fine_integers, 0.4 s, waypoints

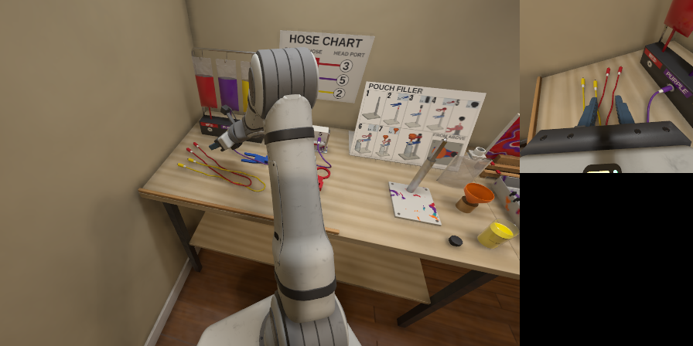R 715 -18 109, 62 47 -63, 60 -80 -1, 32. Base. Camera -2 117 649, 65 -29 -70, -41 -91 0
71507,-1811,10867,-24722,-8128,-11817,3187,0,0,0

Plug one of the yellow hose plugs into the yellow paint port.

73948,4190,7516,-23548,-10409,-11098,3187,25,-1,-1
